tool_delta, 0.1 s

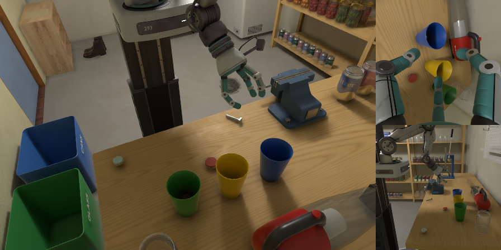R 130 383 497, 48 72 -51, -38 -35 -86, 60, tips 0 -36 123, 32 18 123, -32 18 123. Camera 609, -5 69 73, 100 7 0

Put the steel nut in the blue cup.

R498500499500501500500t500500500i500500500m500500500
